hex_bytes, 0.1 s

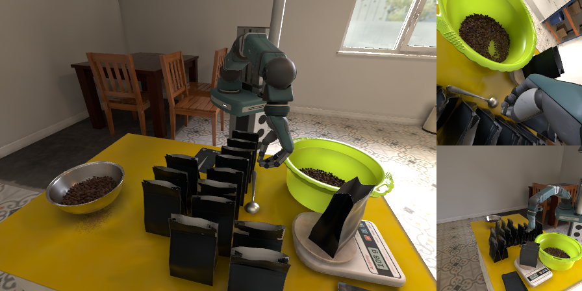R 136 330 489, -50 86 6, 72 45 -53, 0, tips 14 41 124, 21 50 125, 4 51 125. Camera 487, 1 50 87, 100 -3 0

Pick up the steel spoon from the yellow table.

86D84E8D28278237ADFFF800800800800800800800800800
